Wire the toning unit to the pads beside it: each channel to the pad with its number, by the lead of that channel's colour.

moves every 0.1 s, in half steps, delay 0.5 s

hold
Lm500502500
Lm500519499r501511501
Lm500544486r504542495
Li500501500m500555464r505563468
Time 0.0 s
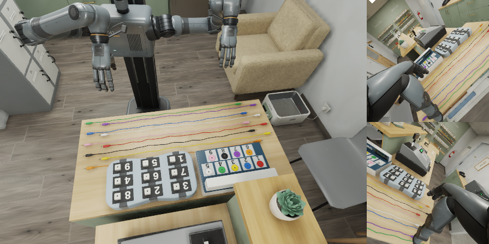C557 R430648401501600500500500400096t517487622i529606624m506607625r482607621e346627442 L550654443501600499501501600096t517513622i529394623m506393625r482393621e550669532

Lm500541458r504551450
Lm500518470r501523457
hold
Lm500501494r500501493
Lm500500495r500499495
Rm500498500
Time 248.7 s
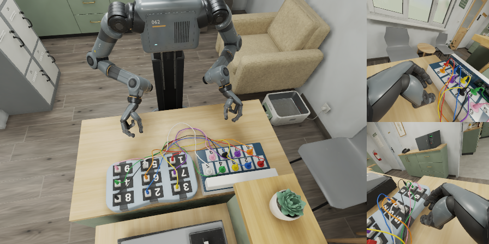C557 R450701365544565437412517456024t517527624i525567624m506567625r487540567e389683468 L564702387477564427403483516023t517473623i525434624m506433624r487460567e580683509

done
